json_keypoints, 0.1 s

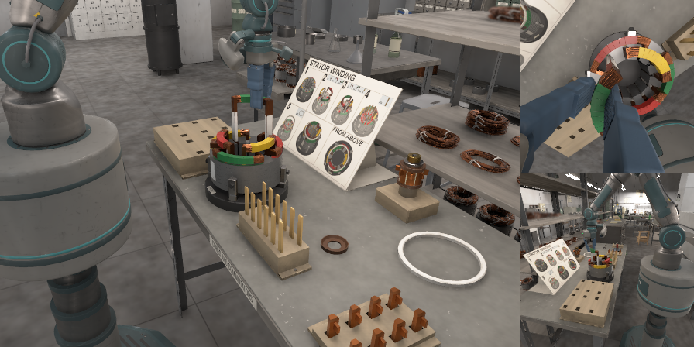R 463 -237 232, -1 1 -100, -98 -19 0, 19. Base. Camera -292 -941 567, 65 60 -46, 68 -74 0
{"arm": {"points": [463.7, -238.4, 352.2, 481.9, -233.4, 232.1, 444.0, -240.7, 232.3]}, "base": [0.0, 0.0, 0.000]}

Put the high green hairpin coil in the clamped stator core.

{"arm": {"points": [464.2, -238.3, 324.7, 472.7, -234.7, 204.7, 453.0, -238.5, 204.8]}, "base": [0.0, 0.3, 0.000]}
